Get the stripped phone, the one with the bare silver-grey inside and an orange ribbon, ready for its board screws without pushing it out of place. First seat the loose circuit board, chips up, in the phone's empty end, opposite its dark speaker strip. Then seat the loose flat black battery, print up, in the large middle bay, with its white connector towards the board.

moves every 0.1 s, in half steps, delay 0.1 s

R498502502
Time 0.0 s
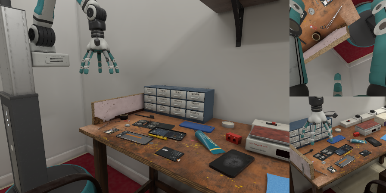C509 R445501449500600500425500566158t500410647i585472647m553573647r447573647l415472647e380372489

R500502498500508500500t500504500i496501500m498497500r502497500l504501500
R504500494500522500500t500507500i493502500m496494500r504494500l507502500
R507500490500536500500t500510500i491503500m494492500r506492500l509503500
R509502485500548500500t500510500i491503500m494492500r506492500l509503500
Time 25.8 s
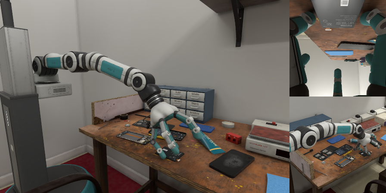C509 R528559375548577458586448504123t500431647i566479647m541557647r459557647l433478647e416491459

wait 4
Ri501499500l499500500
R496504502t500503500i498500500m499498500r502498500l502501500
R494506504t500502500
R494508504t500503500i496501500m497496500r503496500l504502500
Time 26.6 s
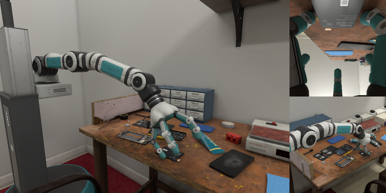C509 R528559375548577458585448504121t500432647i565479647m541556647r460556647l434478647e416490459

R494508504t500503500i496501500r502496500l504501500
R494508506m498497500r502497500l504501500
R494508506t500502500i497500500m498497500r502497500l503501500
R496508506t500501500i497500500m498497500r502497500l503501500
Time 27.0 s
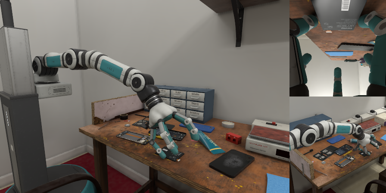C509 R527560375548577458586448504112t500437647i561481647m538552647r462552647l438480647e416487460

R496508506t500502500i497500500m498497500r502497500l503501500
R496508504t500502500i497500500m498497500r502497500l504501500
R496508504t500502500i497500500m498497500r502497500l504501500
Rt500503500i495500500m497496500r503496500l505502500
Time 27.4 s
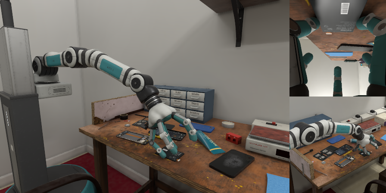C509 R526561376548577458586449504103t500441647i557483647m535549647r465548647l442481647e416485460

Rt500503500i494500500m497495500r503496500l505502500
Rt500504500m497496500r503496500l505502500
Rt500504499i494500499m497496499r503496499l504501499
Rt500504499i494500499m497497499r503496499l504501499
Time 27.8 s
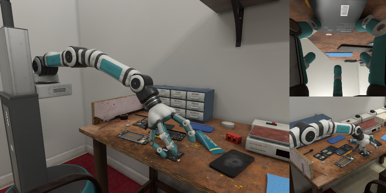C509 R526561376548577458586449504093t500444646i554485647m532544647r468544647l448483647e416485460

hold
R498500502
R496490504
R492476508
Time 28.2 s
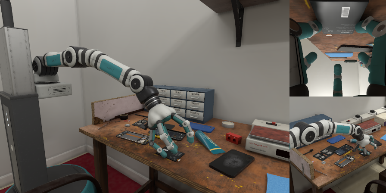C509 R526561376548577458586449504089t500445646i554486646m530542646r470541646l450484646e416484460

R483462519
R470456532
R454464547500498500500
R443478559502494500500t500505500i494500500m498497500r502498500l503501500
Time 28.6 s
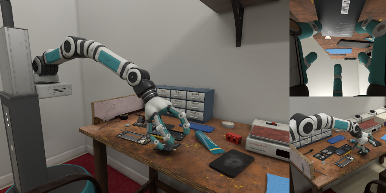C509 R521553381549576458585448504088t500447646i550485646m530542646r470541646l450484646e412464463

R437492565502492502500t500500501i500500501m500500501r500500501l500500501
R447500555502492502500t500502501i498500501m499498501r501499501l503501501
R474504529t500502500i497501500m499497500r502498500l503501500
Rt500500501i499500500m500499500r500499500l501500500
